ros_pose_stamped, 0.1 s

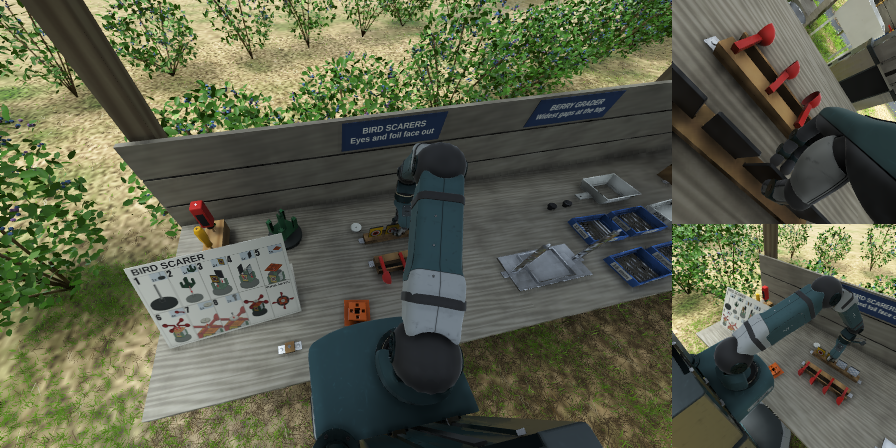R 535 -173 69, 22 19 -96, -98 0 -22, 17, tips 15 25 124, 21 57 126, 4 57 125. Base. Camera 13 160 852, 59 -11 -80, -17 -98 0
pose: {position: {x: 0.5346, y: -0.1726, z: 0.0690}, orientation: {x: -0.706, y: 0.693, z: -0.012, w: 0.144}}
gripper: {position: 0.0166}
thumb: {thumb_x: 0.0152, thumb_y: 0.0255, thumb_z: 0.1241}
index: {index_x: 0.0215, index_y: 0.0569, index_z: 0.1256}
middle: {middle_x: 0.0041, middle_y: 0.0571, middle_z: 0.1252}
base: {forward: 0.0000, left: 0.0000, turn_left: 0.000}

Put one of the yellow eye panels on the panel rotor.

pose: {position: {x: 0.5346, y: -0.1725, z: 0.0675}, orientation: {x: -0.707, y: 0.693, z: -0.013, w: 0.143}}
gripper: {position: 0.0171}
thumb: {thumb_x: 0.0151, thumb_y: 0.0254, thumb_z: 0.1241}
middle: {middle_x: 0.0040, middle_y: 0.0572, middle_z: 0.1250}
